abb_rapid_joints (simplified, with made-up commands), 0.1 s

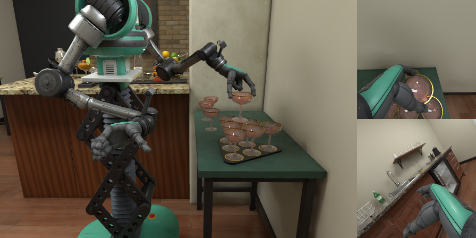R joints -41 9 13 116 112 99 0, 119 -543 216, 31 -93 -20, -92 -34 17, 96, tips 15 -12 123, 21 106 124, 4 106 125, -13 107 122, -28 104 102. L joints 32 8 -52 101 1 -76 85, 489 -94 254, 14 -49 -86, -95 -31 2, 83, tips 15 1 125, 24 -96 126, 6 -97 125, -10 -43 56, -22 -42 51. Torso joints 378. Base. Camera 271 -1140 465, -3 96 -28, 100 3 -1
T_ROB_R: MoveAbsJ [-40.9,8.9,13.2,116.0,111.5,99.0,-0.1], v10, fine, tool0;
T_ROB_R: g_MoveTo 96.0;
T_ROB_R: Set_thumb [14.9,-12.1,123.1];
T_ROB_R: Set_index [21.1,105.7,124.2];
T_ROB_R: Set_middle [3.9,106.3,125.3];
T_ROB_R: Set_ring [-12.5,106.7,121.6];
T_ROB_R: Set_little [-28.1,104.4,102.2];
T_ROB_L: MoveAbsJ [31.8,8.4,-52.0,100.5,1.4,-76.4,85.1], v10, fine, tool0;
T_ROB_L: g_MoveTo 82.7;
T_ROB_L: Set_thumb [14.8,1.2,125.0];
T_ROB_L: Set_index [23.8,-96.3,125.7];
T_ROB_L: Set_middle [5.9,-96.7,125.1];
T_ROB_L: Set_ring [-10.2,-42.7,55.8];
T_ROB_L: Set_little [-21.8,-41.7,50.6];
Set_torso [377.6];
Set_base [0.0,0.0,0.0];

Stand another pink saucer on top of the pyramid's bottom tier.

T_ROB_L: MoveAbsJ [31.0,9.0,-52.4,99.9,0.6,-74.0,85.1], v60, fine, tool0;
T_ROB_L: g_MoveTo 67.8;
T_ROB_L: Set_thumb [15.2,-11.8,126.1];
T_ROB_L: Set_index [23.7,-89.3,126.7];
T_ROB_L: Set_middle [5.7,-89.8,125.1];
T_ROB_L: Set_ring [-10.5,-42.2,55.6];
T_ROB_L: Set_little [-21.4,-41.7,50.5];
Set_base [0.1,-0.1,0.0];
